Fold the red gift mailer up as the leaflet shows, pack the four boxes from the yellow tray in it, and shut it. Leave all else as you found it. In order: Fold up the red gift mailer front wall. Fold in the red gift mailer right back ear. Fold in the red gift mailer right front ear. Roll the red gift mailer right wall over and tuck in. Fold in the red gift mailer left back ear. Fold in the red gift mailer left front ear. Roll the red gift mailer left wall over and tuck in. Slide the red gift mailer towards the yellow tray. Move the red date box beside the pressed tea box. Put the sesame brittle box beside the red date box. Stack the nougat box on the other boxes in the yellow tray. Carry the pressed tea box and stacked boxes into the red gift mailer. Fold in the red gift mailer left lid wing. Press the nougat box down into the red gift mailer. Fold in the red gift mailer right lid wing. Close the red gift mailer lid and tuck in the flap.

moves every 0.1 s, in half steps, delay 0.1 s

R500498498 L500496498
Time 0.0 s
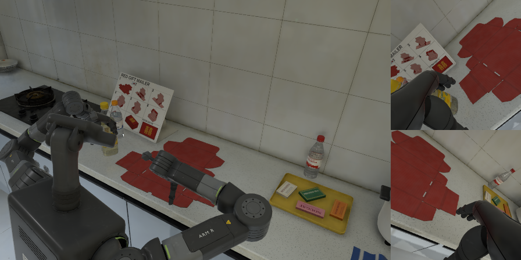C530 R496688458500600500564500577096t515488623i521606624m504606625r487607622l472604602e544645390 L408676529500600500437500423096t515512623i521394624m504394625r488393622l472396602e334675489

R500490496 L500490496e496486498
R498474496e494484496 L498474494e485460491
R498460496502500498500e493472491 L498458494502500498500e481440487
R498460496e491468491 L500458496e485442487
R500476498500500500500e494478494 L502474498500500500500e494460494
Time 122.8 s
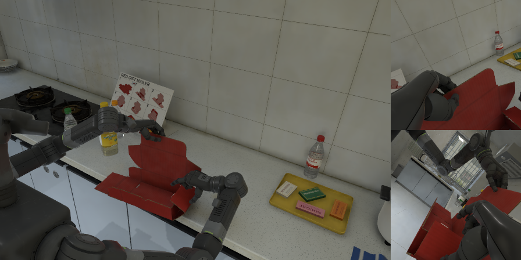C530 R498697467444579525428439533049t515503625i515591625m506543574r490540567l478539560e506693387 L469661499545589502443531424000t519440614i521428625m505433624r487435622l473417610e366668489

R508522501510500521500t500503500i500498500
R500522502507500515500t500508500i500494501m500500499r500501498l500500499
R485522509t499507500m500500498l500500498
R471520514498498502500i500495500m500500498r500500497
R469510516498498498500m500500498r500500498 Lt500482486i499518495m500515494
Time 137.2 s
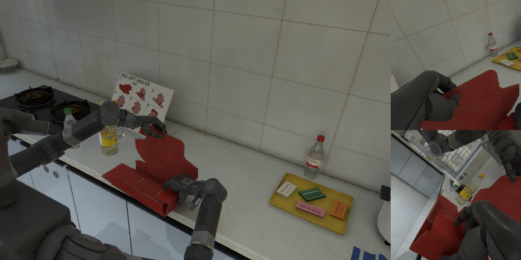C530 R484706475462588528429453551044t515501624i515577625m506543574r490540566l479539560e504698382 L470661506545589497435531431000t519439614i521429625m505432624r487434622l472419610e365668489

R500508500485502481500m500500497r500500497 Lt499483487r500503498
R500508498487502481500m500500497l501500497 Lr500505498
R502510496487500483500m500500497r500500497l501501498 Lr501505498
R504510496487500485500l500501498e512482505 Lt499482486r500502500
R504512496487500485500
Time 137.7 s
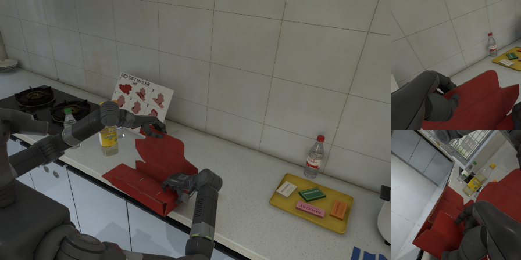C530 R485706475474595520423467555037t515510625i515581625m506543570r490540563l479539557e506695384 L470661506545589497435531431000t519440614i521429625m505432624r487435621l472419610e365668489

R504506496489500485500r499501499l500500499
R504506496491500487500m500500499 Lr500500501
R504508496
Rt500501500i501487499 Lr500498500
R500498500500500500500t500503500i501485499m500500499r500500499l500500499 L500498500500500500500t499483487r500500499
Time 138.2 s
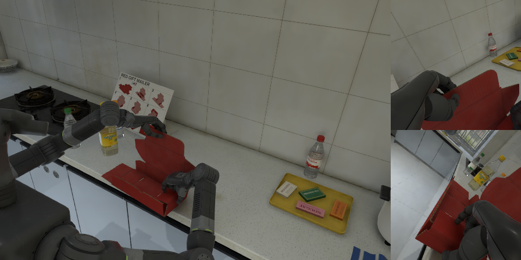C530 R485707475482598513421478557037t515510625i515581625m506543568r490541561l478540555e508691386 L470661506545589497434531431000t519439614i521429625m505432624r487434623l472419610e365668489

Rt500504499i501484498r500501498
Rt500506500i501483498m500501498l500501498 Lr501505498
Rt500509499i501482497m500501498r500501498
Rt500510499i502482497m500501498l501501498 Lt500481485r500502500
R502506496498500496500t501513498i503480496m500500498r500501498 L496502498t499484488i500515496m500514494r500501501
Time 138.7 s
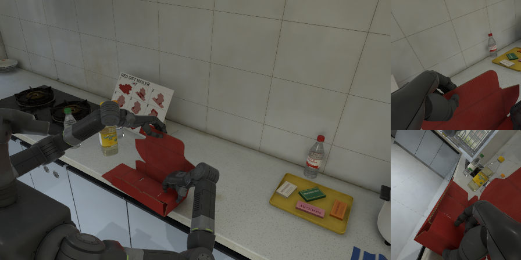C530 R485706475481597514421477557031t515513625i514574625m506544566r490542559l478541553e508691386 L470661506546589497435532431000t518440615i521429625m504433624r488436621l472419610e365668489

R505512492493500489500t501514498i503479496m500500498r500501498 L496504498500498502500t498489492i500511497m500512495r500499501
R507516490487502485500t500508499i502483497l500500499 L494504498t497493496i500509498m500510496r500498501
R509516491485502483500t500503500i502486498m500500501r500500501l500500501 L496504500498498502500t497496498m501509497r500497500l500499500
R509518493487500483500t500505499i502482497r500499502 Lt497499500i500507499m501508498r500500499
R508518495489500487500t500505499i503479497 Lt497500500m500507498r500502499
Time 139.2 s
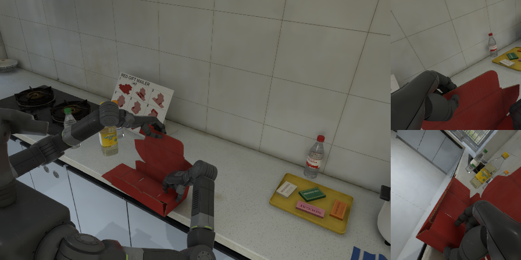C530 R486706474489599509420486558029t515517624i513578626m506544565r490543558l478541552e509689388 L470661505546589497435531431000t518441615i521429625m504433624r487433622l472418610e365668489

Rt500506499i503477496 Lt497501501i500506499r500503499l500499500
R509522493492500493500t501507499i504476496r500500499
Rt501508499i504475495l500500499 Lt497501501i500505499m500506498
Rt501509499i504473495m500500499 Lt497500500l500499500
Rt500509499i504472495m500500498r500501499 L498506502t497500500r500501500
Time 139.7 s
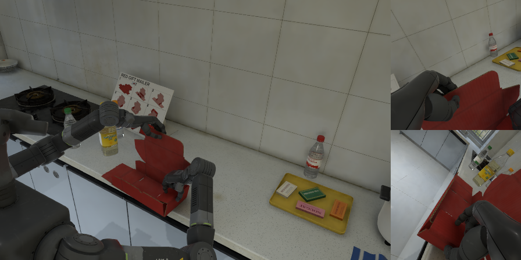C530 R486705474491599507419488558028t515519624i513579626m506544565r490542558l478541553e509688388 L470661505546589497435531431000t518443617i522429625m504433624r487435621l472417610e365668489

Rt500510498i504472494r500501498l500500499
R506520494
Lt499493496i499508498m500507497
R506516494494502496500t500505499i503480497m500500503r500499502l501500501 Lt501482488i499515496m500511496r500501500
R504510496496502498500t500499500i502493499m500500506r500498507l501498506 L498506500t502478484i499518495m501512495r500502500l500501500
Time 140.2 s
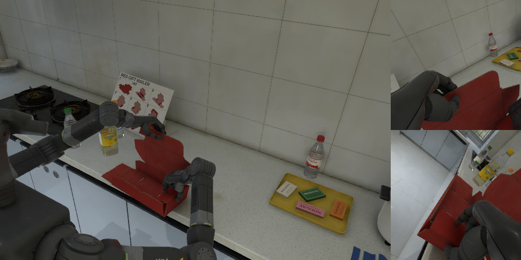C530 R486705474491599507419488558027t515519624i513579626m506544564r490543556l478541551e509688388 L469661505546589497435531431000t517443616i521430625m504434624r487436621l472416610e365668489

R504506496498500500500t500495500i502500499m500500506r500498506l501498505
R502500496502500502500t500495501i502500499m500500506l500499503 Lt502479484r500501500
R500496496506500506500m500500505r500500502l500500502 L498504498i499518494m500513495l500501500
R498494498509500513500m500499504r500500502 Lt502479484
R498494498514500521500r500500502
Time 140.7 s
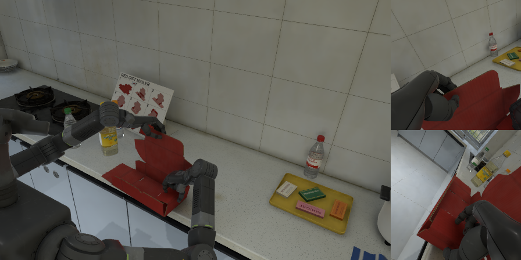C530 R486705474486598510420483558033t515514625i515580625m506544573r490541563l478539557e509690386 L470661505545589498435531430000t518441616i521430625m505434624r487436622l472417610e365669490

R498496498520500528500r500500502l500500502
R498500498524500532500
R496500500524500532500t500502499
R496500502524500532500
R496498502520500528500
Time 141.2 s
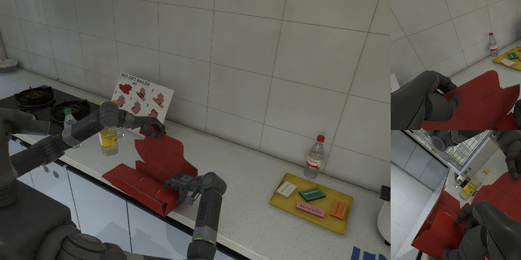C530 R485704474462588528429452552033t515513624i515579625m506543574r490541566l478539559e505699380 L469661505545589498435531430000t517441616i521430625m504434624r487436622l472418610e365669490

R496500502511500517500
Lt503478483l500501500
hold
hold
R496502500498500498500 L498506500
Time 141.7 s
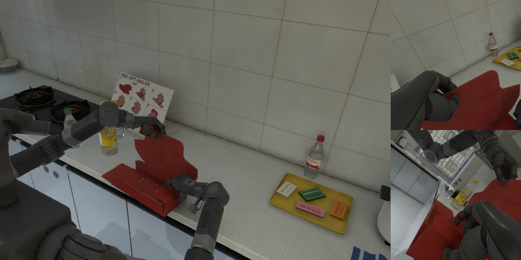C530 R485704475453581534434442548032t515514624i515579625m506543574r490541566l478539560e503701380 L469661505545589498435531430000t518441616i521430625m504434624r487436622l472419610e365669490

R494506502498500496500 L498508500
R492508503496498494500t500501501
R492506503496498494500 L498510500
R494504502
hold
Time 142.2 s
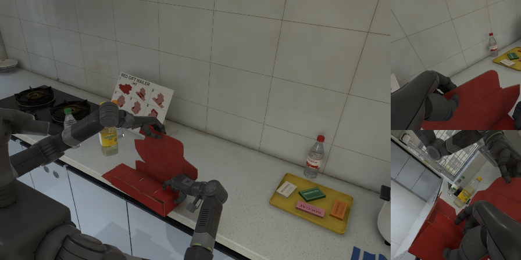C530 R484706475456584532432446549032t515514625i515579625m506543574r490541566l478539560e503701381 L469661505546589498435532430000t518441616i521430625m504433624r487436622l472419610e364669490

hold
hold
R498502502493502491500i499495500 Lt503478482r501500500
R498506504487502481500t500500499i499489500
R498504502486500479500t500506499i500496500
R498502500485500481500t500509499i501498500m500500498r500500499l501500499 Lr500502500
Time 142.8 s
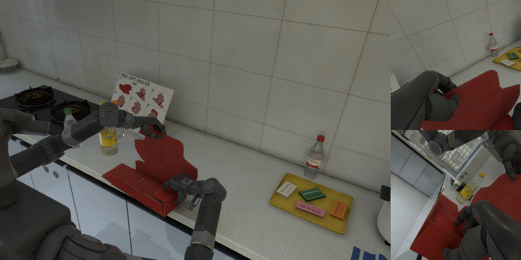C530 R484707476464589527428455552029t515514624i515573625m506543574r490541566l478539560e505698382 L469661505546589498435532430000t518441615i521430625m504433624r488435622l472419610e364669489

R498500500487500483500t500513499i501497499r500500498l501500498
R498500500489500485500t500509499i500495499m500500498
R498498500493500487500i500494499m500500498 Lr499499500
R498498500495500490500t500506499i500494499r500500499
R500496500496500494500t500507499i501494499l500500499
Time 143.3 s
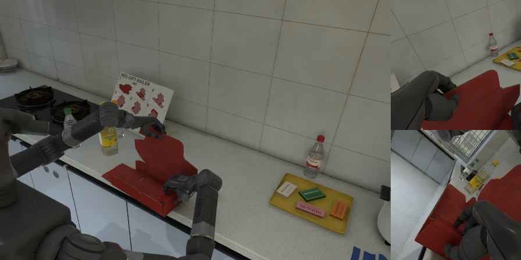C530 R485709475476596518423470556020t515522624i515570625m506543571r490540564l479539558e507694384 L469661505546589498435532430000t518440615i521430625m504433624r487435622l472419610e364669490

Rt500509499i501494499 Li499519495r501503499
Rt500510498i501493499r500500499
Rt500511498i500492499m500501499 Lr500502499
Rt500512498i500492499r500501499l500501499
Rt501513497i501491498m500500499r500501499
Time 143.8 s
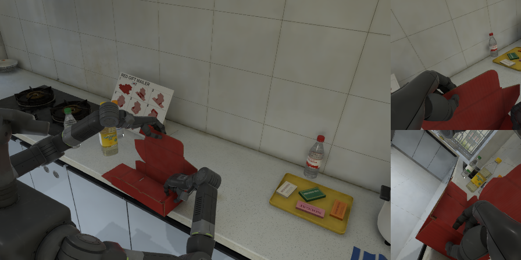C530 R485708475478596516422472557013t515526624i516565624m506544570r490540563l479539557e507694385 L470661505546589498435532430000t518440615i521430625m504433624r487435622l472419610e364669489

Rt501514497i501490497m500500499r500501498l500501499
R496496500t501515496i502489497m500500498l500500499
R496496498494500494500t501515496i501490497
R496494496489500487500t501517495i501490497
R498492498489498483500t501516495i501490497
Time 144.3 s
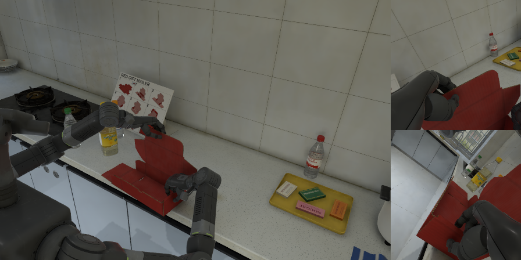C530 R486709474481597514422476557003t516532623i516558623m506544568r490541561l478540555e508692385 L469661505546589498436532430000t518440615i521430625m504433624r487435622l472419610e364669490

R500492498491500485500t501516495i502489496 Lt504478482
R500494498491500487500t501516495i502487495l500500499
R500494498493500489500t501516494i503485494r499500499
R500494498495500492500t501517494i503483494m500500499
Ri503481493
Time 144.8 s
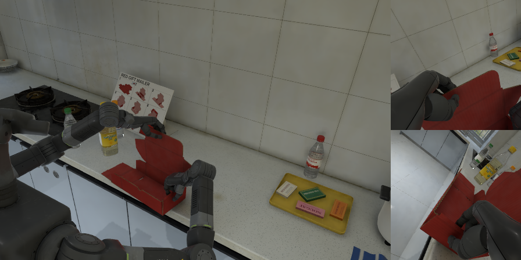C530 R486708474492600506419490558000t516538622i517557623m506544568r490541560l478540554e508689388 L469661505546589498435532431000t518440615i521430625m504433624r487435622l472419610e364669490

Rt501518493i503480492
Rt502520492i504478490r500500499 L498508498498500502500
Rt502522491i504477489m500501499r500501499l501501499
Rt502523490i504476488r500501498
Rt502524489i504475487m500501498l500501498 L498508498
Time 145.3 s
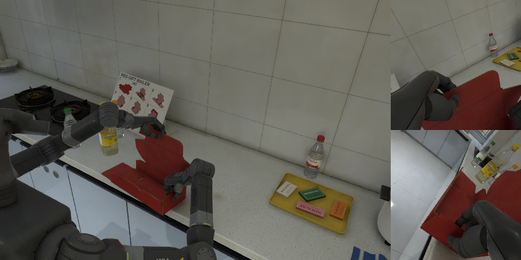C530 R486708474493600505419492559000t516538623i518557624m506544566r490542559l478540554e508689388 L469661505546589498435532431000t518440615i521430625m504433624r487435622l472419610e364669490

R498504498t502523490i503476488m500500498r500501498
R500514498t502521491i504477490m500500498r500501498 Lt504478481m500515494
R500518498t502520492i504479491l500500499
R500516500t502519492i504481491
R500518500500500500500t501516494i503483493m500500499r500500499
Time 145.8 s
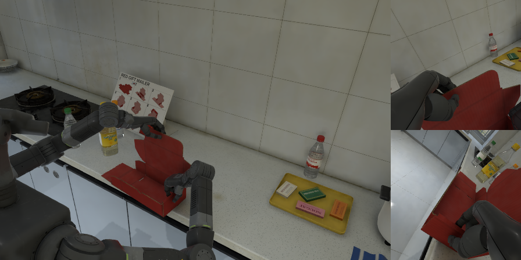C530 R486710474493600506419491558000t516538623i516556624m506545564r490543556l478541551e508690388 L469661505546589498435532431000t518440615i521430625m504433624r487435622l472419610e364669489

R500522500t501514495i503485494
R500526500
R500528500t501515494
R498528500t501516494i502484494
R498528500t502518493i503482492
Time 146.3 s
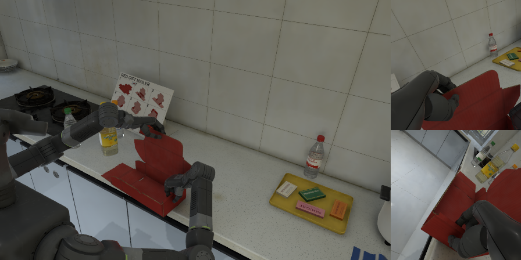C530 R486710474493600507419490558000t516538623i517556624m506545563r490543556l478541551e508690387 L469661505546589498435532431000t518440615i521430625m504433624r487435622l472419610e364669489

R498528500t502521491i503479490 Lr500501500
R498530500
hold
R496530498t501521491i500478489 Lr500500501
hold
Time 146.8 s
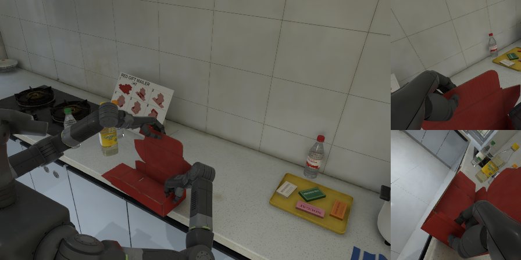C530 R487711474493600507420490559000t517539622i520556624m506545562r490543556l478541551e508690387 L469661505546589498435532431000t518440615i521430625m504433624r487435622l472419610e364669489

Lr500498501
Lt503479483i500518495m501514495r501500499
Ri504479490
Rt503519493i504481492 Lr500502499
Rt502516494i503484493 Lr500505498
Rt502514495i503486494
Rt501512496i502487495 Lt503478482i499519495m501515494r500502500
Rt501511497i501488496m500500501
Rt501511497i501489496
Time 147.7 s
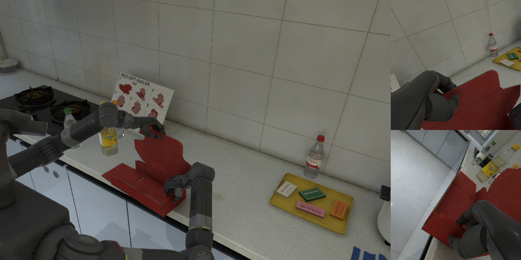C530 R486711474493600507419490558000t515538623i516556624m506545561r490543556l478541551e508691387 L469661505546589498435532431000t518440615i521430625m504433624r487435622l472419610e364669489

R500530500t502510497i502490497 Lr500499500
R500530500t501510497
R500530500i501491497
Lt503479483i500518495m500514495r501504498
R500532500
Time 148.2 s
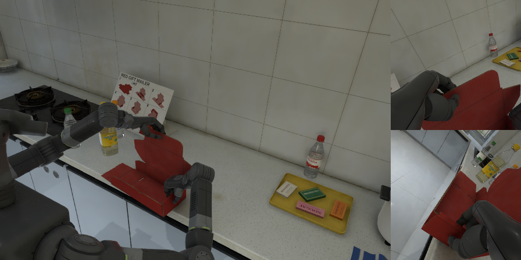C530 R486711474493600507419490558000t515537623i516556624m507546561r490543556l478541551e508691387 L469661505546589498435532431000t518440615i521430625m505433624r487434622l472419610e364669489

Rt501510497
hold
Li499519495m501515494r500502500
hold
hold
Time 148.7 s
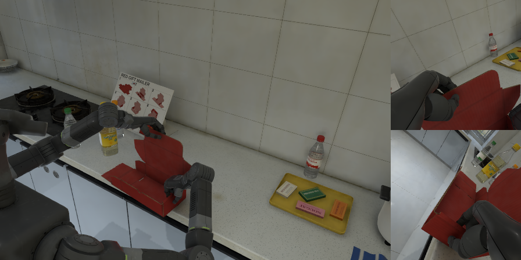C530 R486711474493600507419490558000t515537623i516556624m507546560r490543556l478541551e508691387 L469661505546589498436532430000t518440615i522430625m505433624r488435622l472419610e364669489

R500532500t501509497i501493497
R500536500t501508498i501494498
R500538500t501507498 Lt503478482r500501500
R500540498i501495499
R502540498
R502542498t500508498i500496499
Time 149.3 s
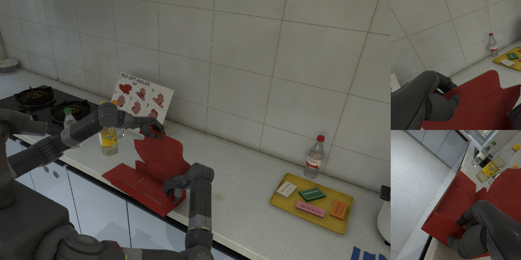C530 R486712474493599508419490558000t516535624i517555624m507546560r490543556l478541551e508691387 L469661505546589498436532430000t519440615i522430625m505433624r488435622l472419610e364669489

Lr499500500
Rt500507498
hold
R502544498
Lt502479483i499518495m499514494r501503499
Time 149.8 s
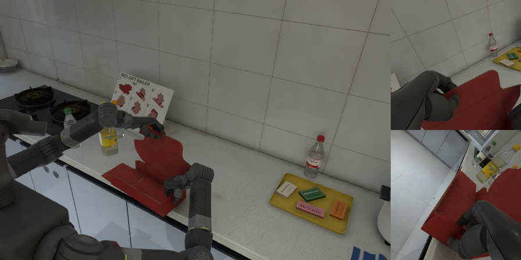C530 R486712474494599508419490558000t516535624i516555624m507546559r490543556l478541551e508691387 L469661505546589498436532430000t519440615i522430625m505433624r487435622l472419610e364669489

hold
R502542496 Li499519495m500515494r500501500
hold
Lt503478482r500501500
hold
Li499519494r500499500
R502538496t500504499i500498499m500500502
R502530496t500501500i500499500m500500501
R502522496t500499500i500501500 Lt503479483i499518495m500514494r501504498
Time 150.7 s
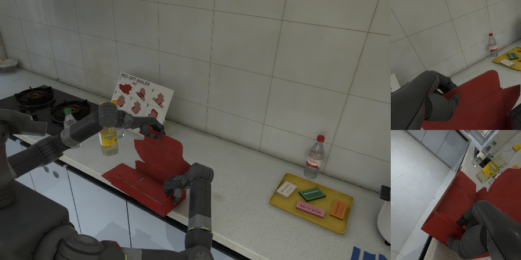C530 R486712474494600508419491558001t515534624i516555624m507546559r490543556l478541551e508691387 L469661505546589498435532431000t518440615i522430625m504433624r487434622l472419610e364669489

R502516496t500498500i500502500
R502514496m500500501
R502512496
R502510496i499502500m500499502r500500501l500500501
Rm500499503 Lt503478482i499519494m501515493r500502500
R502508498t500501500i500501500
Rm500499503
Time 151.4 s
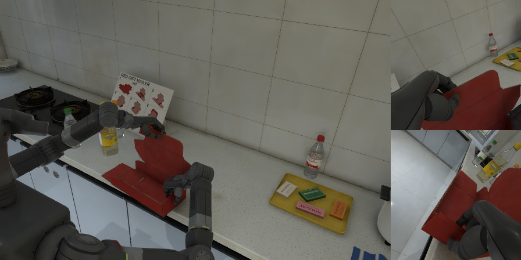C530 R486712474493600506419491558005t515532624i516558624m507546560r490543557l477541552e508691387 L469661505546589498435532431000t518440615i521430625m504433624r488435622l472419610e364669489

Rm500499503
Lm500515494r500501500
hold
hold
R500508498 Lr499500500
Rm499499503
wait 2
R500512498m500500502
R500518498
R500522498
R500524498
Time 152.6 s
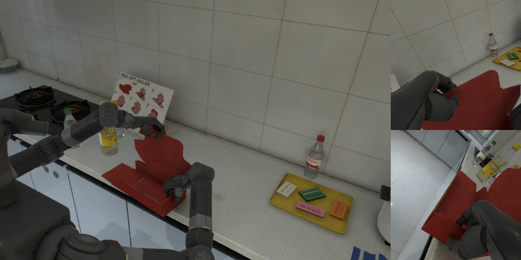C530 R486712474493600507419490558004t515533624i516558624m506545560r490543557l477541552e508691387 L469661505546589498435532430000t518440615i521430625m504433624r487435622l472419610e364669489

R500526498
hold
R502528496
hold
R502528496m501499504 Lr501500500
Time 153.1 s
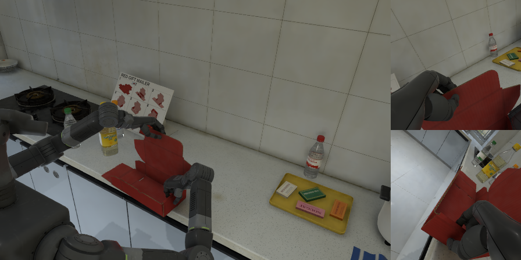C530 R486712474493599508419490558004t515533624i516558624m506545559r490543557l477541552e508691387 L469661505546589498435532431000t518440615i521430625m504433624r487435622l472419610e364669489

Rm501499505
R502530496
Rm500499505
hold
Rm499499506
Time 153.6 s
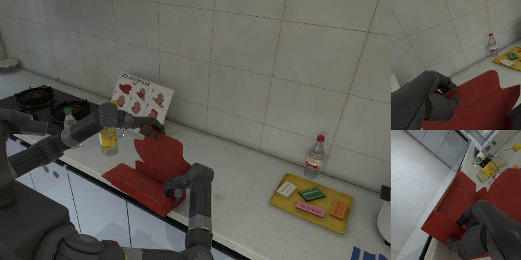C530 R486712474493599508419490558004t515533624i516558624m507545559r490543557l477541552e507691387 L469661505546589498435532431000t518440615i521430625m504433624r487435622l472419610e364669489

hold
R502526496494500502500t500499500i500500501m499499516r500497509l501498508
R502520496492500501500t500508498i500496499m500498514r500497508l502498507 L500506500
R502516496t502522492i503482492m500499510r500499504l501499503 L500502500
R500514498492502501500t504534484i506469483m500501504r500501498l501500498 L500500500500500500500
R502510498492500501500i506471484m500502500r500500497 L500500498
R508510497494496502500m500502500r500500497l501501498 L498498494498496500500t502479483i499518495m501514494r500504498
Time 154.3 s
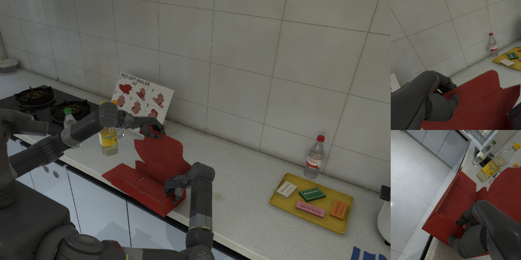C530 R487711474493600506420491559000t515538623i516557624m507543565r490541563l479539557e508691387 L469661505546589498436532431000t518440615i521430625m504433624r487435622l472419610e364669490

R510510495494492502500t504528486i506472485m500501499r500500497l501501498 L501498490498492500500
R513508493496492500500t503526488i505474487l500500498 L503498486500492502500t503478483i499519495m501515494r500502500
R513508493498492500500t503524489i505476488m500500499r500501497l500500498 L503500486500492502500
R513508491498492500500t503522491i504478490l500500498 L503502486500492500500
R511508493498494500500t503520492i504480491r500501498l500501498 L503502488500494500500t503478482i500520494r500497501
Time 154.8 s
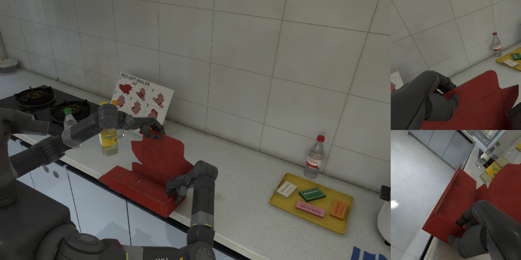C530 R489711473492600503416492553000t515539623i516557624m507545563r490541558l479540553e508689389 L469661503546589501440532426000t518441616i520430625m504434624r487436622l472419610e366669489

R506508496498496500500t503519492i504481491r500501498l500501498
Rt502517493i503482492 Lt502479483i500519494m501514494r500500499
Rt502516494i503482493r499501499l500501499
Rt502517493i503481492r499501499 Lr500504498
Rt501510496i502489496r500501500 Lt501488491i500511497m500508497r500501500
